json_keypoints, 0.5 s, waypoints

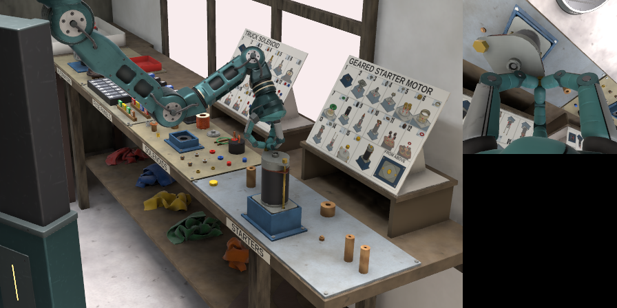R 453 -330 213, 1 0 -100, 40 92 0, 7, tips 0 -12 137, 10 6 136, -10 6 137. Base. Camera -1070 -1146 951, 78 48 -40, 52 -85 0
{"arm": {"points": [451.9, -330.1, 332.6, 447.3, -342.3, 212.6, 458.0, -317.7, 212.7], "thumb": [0.0, -11.7, 136.6], "index": [9.9, 5.7, 136.1], "middle": [-10.4, 6.0, 137.1]}, "base": [0.0, 0.0, 0.000]}

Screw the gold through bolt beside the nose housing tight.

{"arm": {"points": [450.3, -330.5, 331.2, 459.2, -341.8, 211.3, 442.2, -319.2, 211.2], "thumb": [0.0, -12.1, 136.8], "index": [12.6, 7.0, 139.1], "middle": [-9.8, 6.1, 137.0]}}
